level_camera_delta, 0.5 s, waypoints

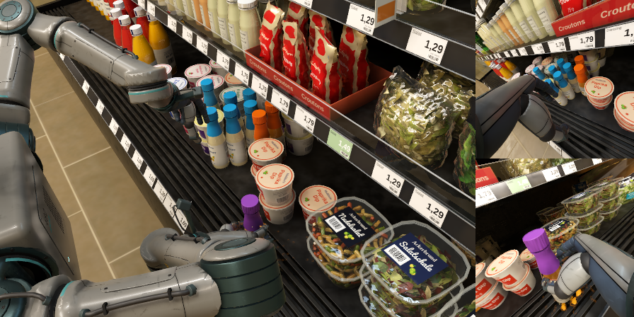R -71 760 667, 32 53 79, 93 0 -37, 39, tips 16 19 122, 21 72 123, 4 74 123, -12 68 119, -27 69 108. L -176 623 867, 17 99 -2, -11 0 -99, 58, tips 15 -11 122, 24 -84 123, 7 -84 123, -8 -32 78, -18 -32 70. Camera 1151, -9 64 76, 99 14 0

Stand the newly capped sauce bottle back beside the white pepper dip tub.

R525480515500500500485t502533489i499480495m501489497r501494499l500500500 L500500500500500500501t500500500i500500500m500500500r500500500l500500500
